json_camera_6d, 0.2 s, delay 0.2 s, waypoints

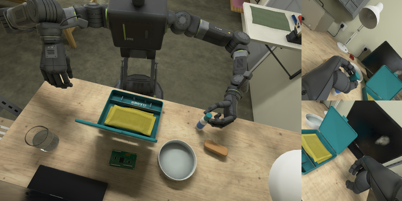R -302 -76 566, -8 53 84, 12 85 -52, 25, tips 15 27 124, 21 67 125, 4 66 125, -13 67 122, -27 69 109. L 228 65 587, -96 28 -8, -28 -84 46, 20, tips 15 -25 125, 24 -60 125, 6 -61 126, -10 -40 66, -22 -39 60. Base. Camera 636, 8 -50 -86
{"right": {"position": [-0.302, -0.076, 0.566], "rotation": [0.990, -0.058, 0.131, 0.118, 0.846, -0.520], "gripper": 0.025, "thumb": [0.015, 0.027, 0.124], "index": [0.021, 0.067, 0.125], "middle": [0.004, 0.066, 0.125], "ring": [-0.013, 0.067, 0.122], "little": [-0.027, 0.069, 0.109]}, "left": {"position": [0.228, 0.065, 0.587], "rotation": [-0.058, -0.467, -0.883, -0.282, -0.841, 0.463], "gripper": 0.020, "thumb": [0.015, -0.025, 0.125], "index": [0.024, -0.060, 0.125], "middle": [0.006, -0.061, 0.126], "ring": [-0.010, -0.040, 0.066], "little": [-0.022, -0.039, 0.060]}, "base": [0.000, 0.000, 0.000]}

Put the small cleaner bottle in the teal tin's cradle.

{"right": {"position": [-0.302, -0.076, 0.566], "rotation": [0.990, -0.058, 0.131, 0.118, 0.846, -0.521], "gripper": 0.026, "thumb": [0.015, 0.027, 0.124], "index": [0.021, 0.067, 0.125], "middle": [0.004, 0.066, 0.125], "ring": [-0.013, 0.066, 0.122], "little": [-0.028, 0.068, 0.109]}, "left": {"position": [0.227, 0.065, 0.587], "rotation": [-0.063, -0.463, -0.884, -0.290, -0.839, 0.460], "gripper": 0.002, "thumb": [0.019, -0.058, 0.112], "index": [0.021, -0.044, 0.119], "middle": [0.006, -0.048, 0.118], "ring": [-0.010, -0.040, 0.064], "little": [-0.021, -0.039, 0.057]}, "base": [0.000, -0.001, 0.001]}
